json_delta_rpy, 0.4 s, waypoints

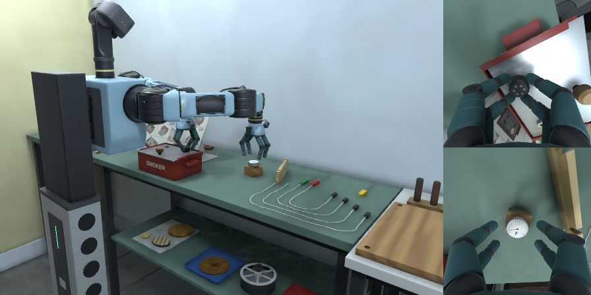R 575 -238 94, 1 0 -100, -1 -100 0, 60, tips 19 -38 131, 19 38 131, -19 38 131, -19 -38 131. L 410 1 110, 0 0 -100, -92 40 0, 23, tips 19 21 130, 19 -18 131, -19 -10 130, -19 13 130. Base. Camera -567 -1089 502, 71 65 -26, 67 -74 1

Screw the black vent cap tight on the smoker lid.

{"right": {"position": {"x": -0.2, "y": -0.5, "z": 0.0}, "thumb": {"thumb_x": 0.2, "thumb_y": -0.1, "thumb_z": 0.1}, "index": {"index_x": 0.0, "index_y": -0.3, "index_z": 0.0}, "middle": {"middle_x": 0.0, "middle_y": -0.5, "middle_z": -0.1}, "ring": {"ring_x": 0.0, "ring_y": 0.1, "ring_z": 0.2}}, "left": {"position": {"x": -0.6, "y": 0.4, "z": 0.8}, "rotation": {"roll": -0.4, "pitch": 0.0, "yaw": 60.7}, "thumb": {"thumb_x": -0.2, "thumb_y": -0.7, "thumb_z": -0.1}, "index": {"index_x": 0.0, "index_y": -0.4, "index_z": -0.1}, "middle": {"middle_x": 0.0, "middle_y": -1.0, "middle_z": 0.0}, "ring": {"ring_x": 0.0, "ring_y": 0.5, "ring_z": -0.2}}, "base": {"forward": -0.4, "left": 0.2, "turn_left": 0.0}}
